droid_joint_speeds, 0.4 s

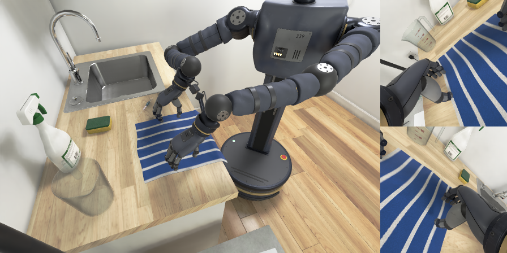R joints 42 57 -40 119 33 -106 83, 506 -352 959, 1 0 -100, 69 -72 0, 56, tips 15 11 125, 21 82 125, 4 82 126, -12 83 122, -28 85 109. L joints 84 -18 -85 31 79 -52 3, 656 -202 959, 0 0 -100, -69 72 0, 56, tips 15 -12 124, 21 -82 125, 4 -83 125, -12 -83 122, -28 -85 109. Torso joints 698. Camera 972 12 1482, -61 -36 -71, -46 89 -5

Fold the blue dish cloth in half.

[-0.14, 0.00, -0.04, -0.05, -0.11, 0.16, 0.05, 0.41, 0.000, 0.000, 0.000, 0.000, 0.000, 0.000, 0.000, 0.000, 0.000, 0.000, 0.000, 0.000, 0.000, 0.000, 0.000, -0.12, -0.04, -0.01, -0.09, -0.05, 0.10, -0.05, 0.42, 0.000, 0.000, 0.000, 0.000, 0.000, 0.000, 0.000, 0.000, 0.000, 0.000, 0.000, 0.000, 0.000, 0.000, 0.000, 0.000]
